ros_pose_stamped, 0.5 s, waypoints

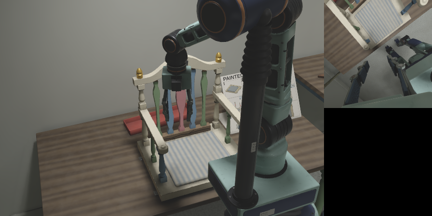R 288 197 392, 0 1 -100, -39 -92 0, 63. Base. Camera -749 570 1169, 79 -24 -56, -32 -95 -5
pose: {position: {x: 0.2881, y: 0.1967, z: 0.3924}, orientation: {x: -0.980, y: 0.198, z: 0.003, w: 0.002}}
gripper: {position: 0.0629}
base: {forward: 0.0000, left: 0.0000, turn_left: 0.000}

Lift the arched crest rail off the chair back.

pose: {position: {x: 0.4019, y: 0.0905, z: 0.4368}, orientation: {x: -0.880, y: 0.475, z: 0.002, w: -0.003}}
gripper: {position: 0.0601}
base: {forward: 0.0000, left: -0.0002, turn_left: 0.000}
